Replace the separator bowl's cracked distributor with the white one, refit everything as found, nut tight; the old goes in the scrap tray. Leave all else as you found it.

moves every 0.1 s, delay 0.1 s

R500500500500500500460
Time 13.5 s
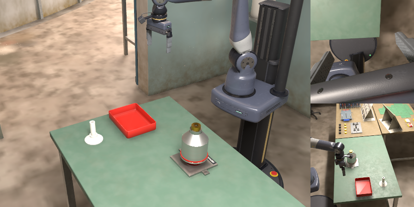C531 R505664641500600501431500572110e588593654

R502500495500501500460
R505500487500504500460
R509500475500507500462
R513501465500509500500
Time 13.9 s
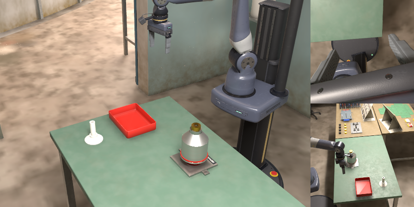C531 R506664637500600501434500575084e588593653

R516503457499511500500
R517504453499513500500
R517505451500513500500
R518507451500513500500
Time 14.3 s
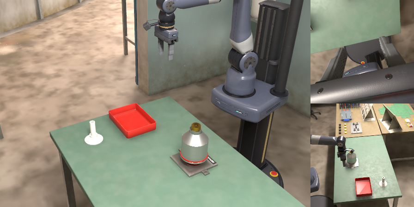C531 R513666618500600501448499585060e590593651

R518508451499514500500
R518509451499514500500
R517509452499514499500
R517510451499515499500
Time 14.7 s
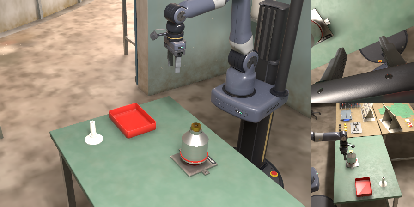C531 R521670596500600501466499594060e589594645

R517510452499516500500
R517510451499516500500
R517510452499516500500
R517511452499517500500
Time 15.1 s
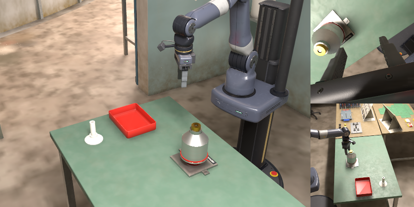C531 R528674574500600501490499599060e585596636

R517510452499518500500
R517510451499519500500
R516509455499517500500
R514507461500515499500
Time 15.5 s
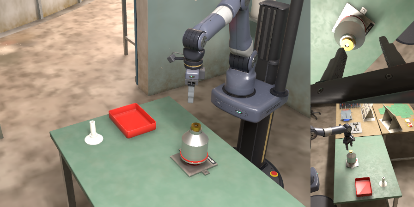C531 R535679553499600500516500599060e582601623

R511505470500512499500
R507503480499509500500
R504501491
R502500498
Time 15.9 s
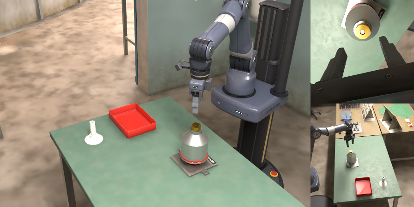C531 R540681541500600500532500595060e581606614

hold
R500499501500500500500
hold
hold
hold
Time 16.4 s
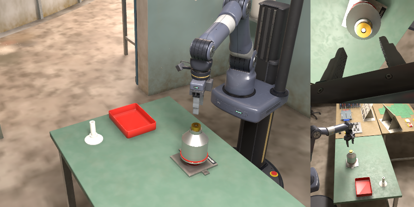C531 R540681540500600500532500595060e581607613

R500499502
R500498503
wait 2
R500501502500503500487
R499507503500516500500
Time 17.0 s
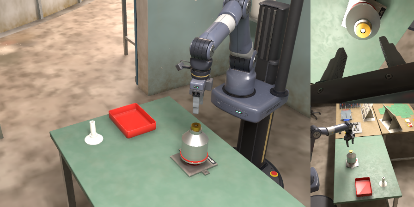C531 R540681541500600500532500595060e581606613

R499514503500530500500
R499519503499539500500
R500521503499544500500
R500521502500545500500
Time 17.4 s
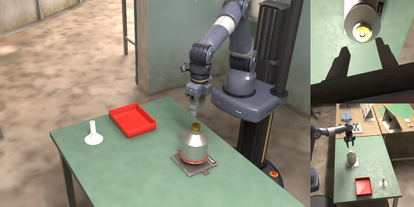C531 R539687541500600500566500575047e581607613

R500523501500547499500
R500523501500547500500
R500522501500546500500
R500518501500538500500
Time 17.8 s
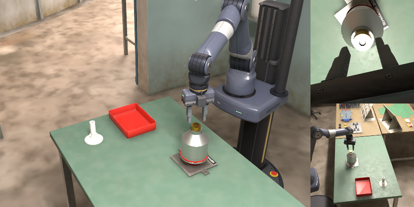C531 R539697542500600500599500516047e579609611

R500513502500528500500
R500506501499516500500
hold
R500499501500500500500
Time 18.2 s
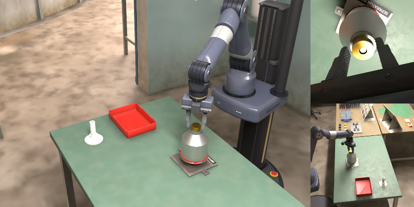C531 R539703542500600500596500472047e578610609

hold
hold
hold
R501499501500500500460
R501499501500500500460
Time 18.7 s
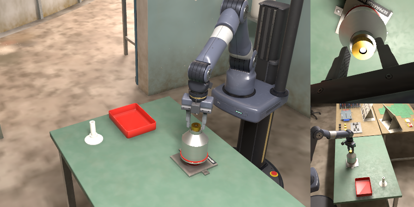C531 R539703542500600500596500472047e578610609

R500499501500500500460
R500499501500500500464
R500499501500499500500
R500499501500493500500
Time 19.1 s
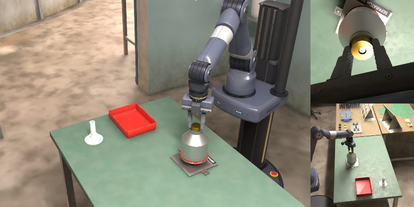C531 R540703542500600500596500472035e579610609

R500499501500485500500
R500499501500468500500
R500499501500451500500
R500499501499443500500
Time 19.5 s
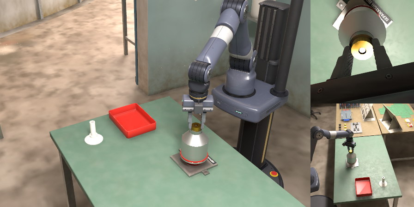C531 R540703542500600500600500507035e578610609

R500499501499441500500
R500499501500442501500
R500499501500442501500
R500499501499441501500
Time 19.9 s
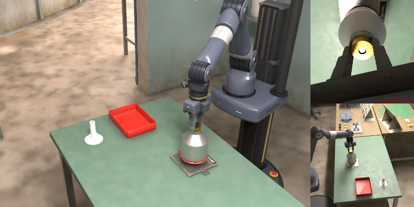C531 R539703542500600500558500581035e578610609

R501499501499442500500
R501499502499442500500
R501499502499441500500
R501499502499441500500
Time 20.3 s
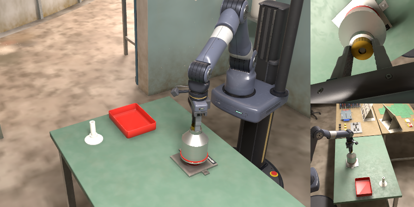C531 R539703541500600500474500597035e578610609

R501498502500442500500
R501498502500441500500
R500498502500443500500
R500498502500441500500
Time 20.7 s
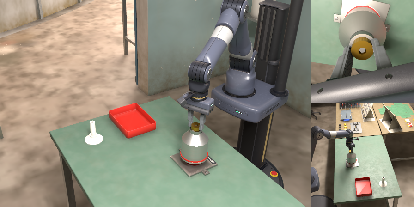C531 R539703541500600500410500543035e578610609

R500498502500442500500
R500498502500441500500
R500498502499442501500
R500498502499442501500
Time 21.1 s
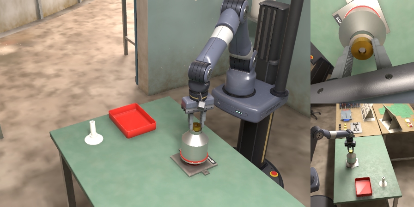C531 R540703541500600500409500458035e578610609

R500498502500442501500
R499498502500442501500
R499498502500442501500
R499498502499442501500
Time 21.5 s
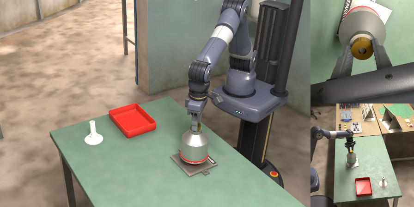C531 R540703541500600500474500403035e578610609

R499498502499442501500
R499498502499442501500
R499498502499446501500
R499498501499466500500
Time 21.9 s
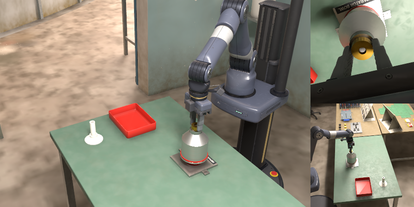C531 R540703542500600500557500418035e579610609

R499498501500488500500
hold
hold
R500499501
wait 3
R500498501500506500510
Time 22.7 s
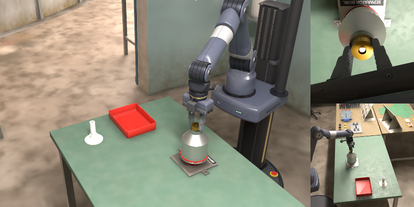C531 R540703542500600500572500431035e579610609

R499498501499516500508
R499498501500534500500
R500499502500550500500
R501500501500558500500
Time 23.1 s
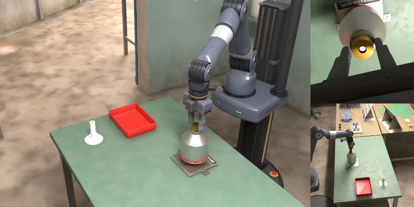C531 R539702542500600500552500414043e579610609

R501499501500559500500
R500499501500560499500
R500499501500560499500
R500500501500560500500
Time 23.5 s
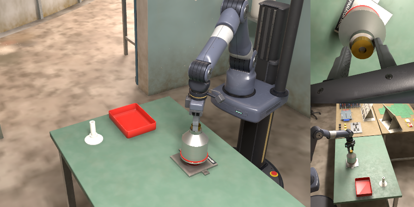C531 R540702541500600500467500406043e579610609

R500500501500560500500
R500499502500560500500
R500499502500560500500
R500499501500560500500
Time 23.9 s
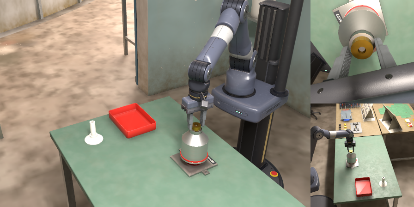C531 R539702542500600500406500467043e579610609

R500500501500561499500
R500500501499559499500
R500499501500559500500
R501499501500560500500
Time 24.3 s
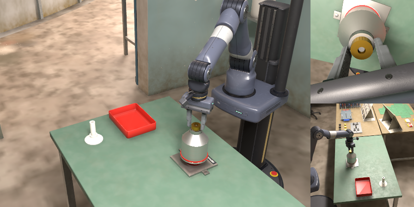C531 R539703542500600500415500553043e578610609

R501500501500560500500
R500499501500559500500
R500499501500561499500
R500499501499561499500
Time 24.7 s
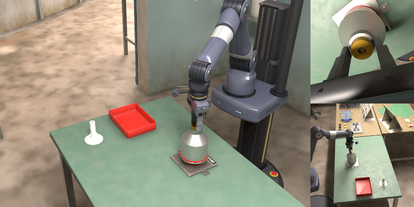C531 R540702542500600500488499599043e579610609

R500500501500560500500
R500499502500559500500
R500499501500560500500
R500499501500559500500
